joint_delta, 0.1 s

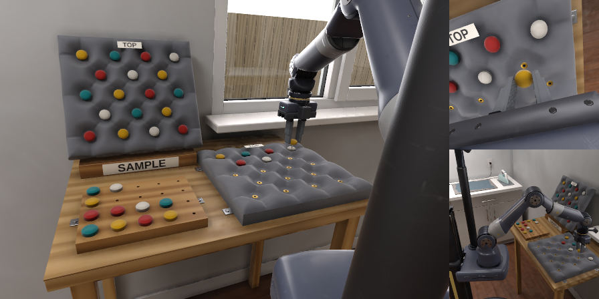R joints -3 53 59 0 68 -18, 635 33 75, 0 0 -100, 37 -93 0, 28. Torso joints 542. Base. Camera -195 273 359, 93 -2 -37, -1 -100 5

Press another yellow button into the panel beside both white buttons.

R500513507500480500493 B500500500
